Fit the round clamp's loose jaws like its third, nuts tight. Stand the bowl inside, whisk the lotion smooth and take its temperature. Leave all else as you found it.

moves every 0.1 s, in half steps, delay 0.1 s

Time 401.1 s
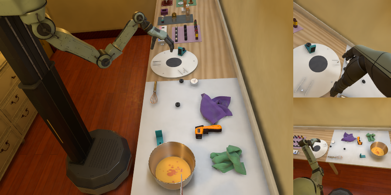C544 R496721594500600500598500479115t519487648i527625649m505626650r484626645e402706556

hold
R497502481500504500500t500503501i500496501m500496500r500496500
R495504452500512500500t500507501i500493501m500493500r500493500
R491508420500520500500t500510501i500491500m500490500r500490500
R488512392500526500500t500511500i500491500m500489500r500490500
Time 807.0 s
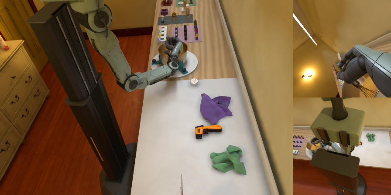C544 R515718603458498591590484541014t518535649i527571648m503566650r484563643e449701490

R567502627484518487500
R484500637489496500500
R413498589497476512500
R410498476507476514500
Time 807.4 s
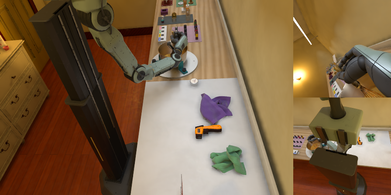C544 R514719627457504590589485543014t518536649i527571648m503566650r484563643e457697503

R440496378514482513500t500528490
R501500367512500503500
R580498417502522490500
R596498509493526486500
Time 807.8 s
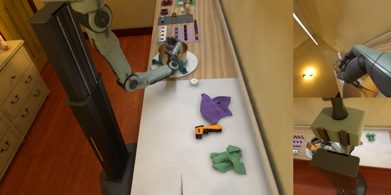C544 R515718604458498591590484541014t518536649i527571648m503566650r484563643e449701490

R558500608488516488500
R508500647487504494500
R437498590496484509500
R393498501505470518500
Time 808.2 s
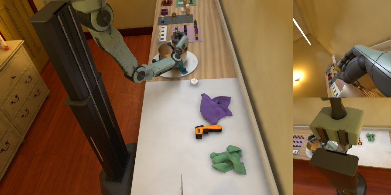C544 R517718626459504591590485541014t518536649i527571648m503566650r484563643e457697503

R430500404512480512500
R493498346514498504500
R558500403505516493500
R604498512492530483500
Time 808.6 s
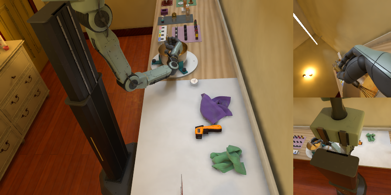C544 R517718605460499592590483539014t518536649i527571648m503566650r484563643e448701490

R569498613486518487500
R491502662487496499500
R425500583498480510500
R394498454510470517500
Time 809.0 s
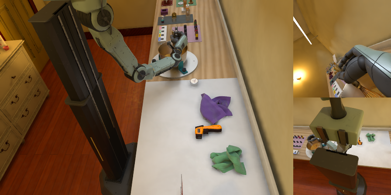C544 R515718627457504590589485543014t518536649i527571648m503566650r484563643e457697503

R449500367513486510500
R537494350511512496500t501528491i500493498
R582498446500524489500
R591502577489526486500
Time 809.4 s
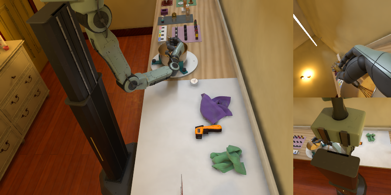C544 R520717606462500593591482537014t519536649i527572648m503566650r484563643e449701491

R540502639484510491500
R451502632491486505500
R407498549501474513500
R418496432511478514500
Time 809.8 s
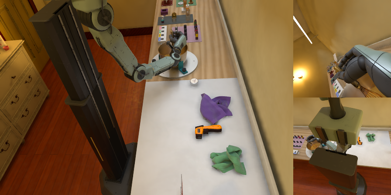C544 R513718627455503589588486545014t519536649i527572648m503566650r484563643e456697502

R455498363515488511500
R531500383507508499500
R595500443499526487500
R585500546491524485500t499528490i500492497
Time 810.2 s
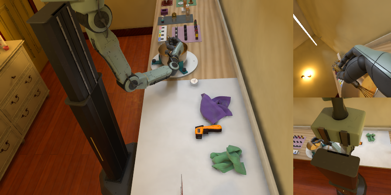C544 R517718604460499592590483539014t519536649i527572648m503566650r485563643e450700491

R545500633484514491500
R483498630489496500500
R410498561501474513500
R401500466508472517500
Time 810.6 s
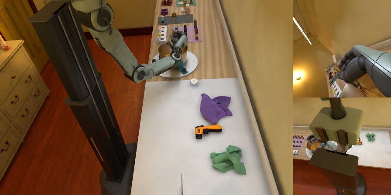C544 R514718626456503590589486544014t518536649i527571648m503566650r484563643e456697502

R456498376514488508500
R517500357513504501500
R578500440500522489500
R599498548490528483500
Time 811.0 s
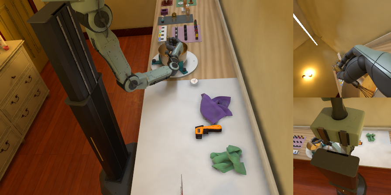C544 R516718604459498591590483540014t518536649i527571648m503566649r484563643e449701491

R544500630486512492500
R469502646488492503500
R413498545502476512500
R403498427513472516500
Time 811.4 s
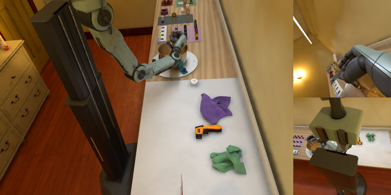C544 R513718626456503590588486544014t518536649i527571648m503566650r484563643e456697502

R469500360514492508500
R549496367509514495500
R587500477497524488500
R587502595485526485500
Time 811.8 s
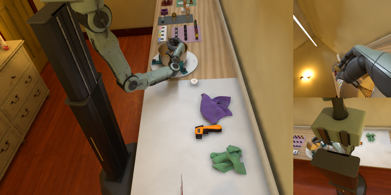C544 R518718605461499592591483539014t518536649i527571648m503566649r484563643e450700491

R520500633485506494500
R438500613494482508500
R427496562500482511500
R464494517
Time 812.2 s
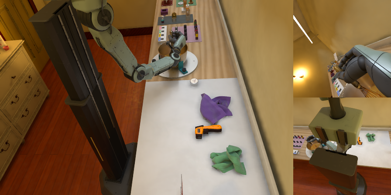C544 R513718628456504590589486544014t518536649i527571648m503566650r484563643e457697503

R494498499500498500500t500528490i500493498m503484492
hold
hold
hold
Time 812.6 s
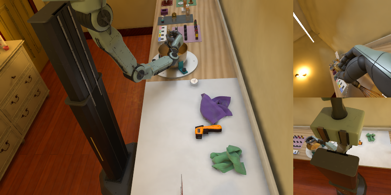C544 R513718628456504590589486544014t519536649i527572648m505567650r484563643e457697503

Rt500528490m501485492
hold
hold
hold
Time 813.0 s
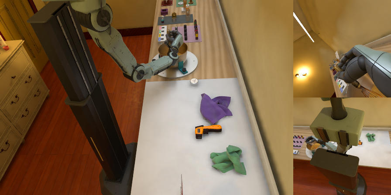C544 R512718628456504590589486544014t519536649i527572648m504567650r484563643e457697503

Rm502484491
hold
hold
R473498432508492506500
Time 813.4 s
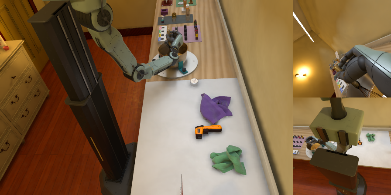C544 R512718628456504590589486544014t519536649i527572648m503566650r484563643e457697503

R453500368515484511500
R505502369510502502500
R581496415503524488500
R589498515493526486500
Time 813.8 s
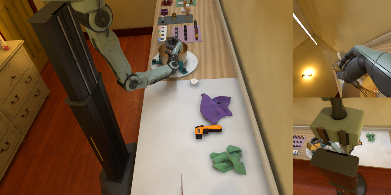C544 R515717604459498591590483541014t519536649i527572648m503566650r484563643e449701490

R558502617487516490500
R503502643488502497500
R426502584498480510500
R395500491506470516500
